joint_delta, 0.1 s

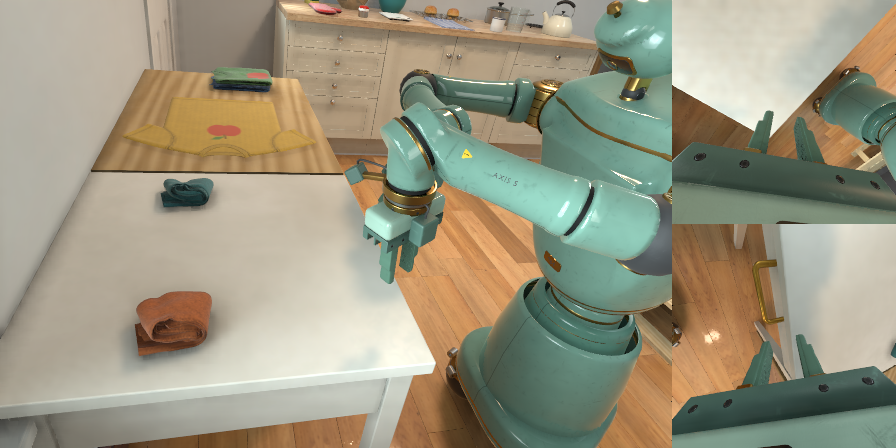R joints 108 23 -88 107 101 -110 24, 578 -56 816, 39 -2 -92, 92 11 39, 34. L joints 117 27 -87 62 144 -127 19, 656 200 882, -11 -6 -99, -88 -46 12, 30. Torso joints 134. Base. Camera 903 675 1280, -24 -81 -54, -97 21 12

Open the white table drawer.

R473454465546403487642500 B500500500
